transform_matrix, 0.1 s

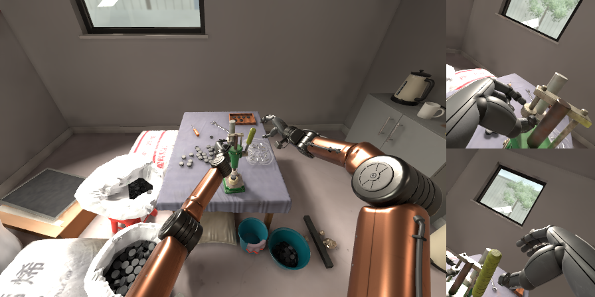R 734 -187 462, 55 53 -64, 72 9 69, 50, tips 12 8 105, 18 71 105, 3 71 105, -10 72 102. L 821 -46 330, 74 -63 -23, -65 -76 0, 12, tips 13 -23 104, 14 -58 104, 5 -36 58, -8 -34 52. Camera 67 -2 881, 79 -2 -62, -2 -100 0
right matrix: -0.420 0.720 0.553 0.734 0.844 0.086 0.529 -0.187 0.333 0.689 -0.644 0.462; gripper: 0.050; thumb: 0.012 0.008 0.105; index: 0.018 0.071 0.105; middle: 0.003 0.071 0.105; ring: -0.010 0.072 0.102
left matrix: 0.178 -0.646 0.743 0.821 -0.146 -0.764 -0.629 -0.046 0.973 0.004 -0.230 0.330; gripper: 0.012; thumb: 0.013 -0.023 0.104; index: 0.014 -0.058 0.104; middle: 0.005 -0.036 0.058; ring: -0.008 -0.034 0.052

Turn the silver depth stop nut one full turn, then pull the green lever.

right matrix: -0.420 0.720 0.553 0.734 0.844 0.086 0.529 -0.187 0.333 0.689 -0.644 0.463; gripper: 0.051; ring: -0.010 0.071 0.102
left matrix: 0.190 -0.551 0.813 0.821 -0.124 -0.835 -0.537 -0.046 0.974 0.001 -0.227 0.331; gripper: 0.000; thumb: 0.016 -0.051 0.093; index: 0.016 -0.034 0.095
